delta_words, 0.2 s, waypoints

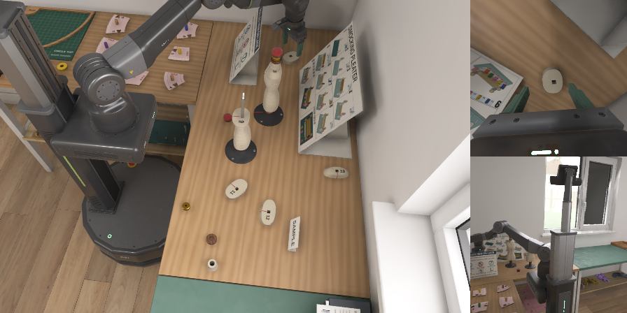R 248 1015 1197, 8 100 5, -56 0 83, 80. Base. Camera 1096, 1 84 54, 100 -1 0

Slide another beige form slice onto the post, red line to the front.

R right 18 down 45 away 24 tipaway 3 ccw 1 tipright 4 B500500500
